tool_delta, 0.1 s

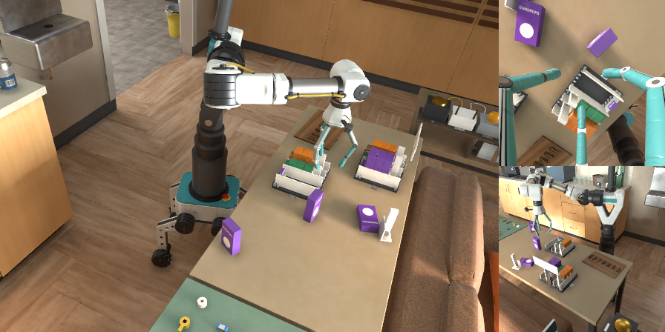R 314 802 1045, 0 100 -5, -95 1 30, 75, tips 0 -44 200, 38 22 200, -38 22 199. Base. Camera 1781, 5 63 78, 100 -8 0

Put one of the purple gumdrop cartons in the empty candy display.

R564496533498495527503t500499500i502501500m498501500 B500500500
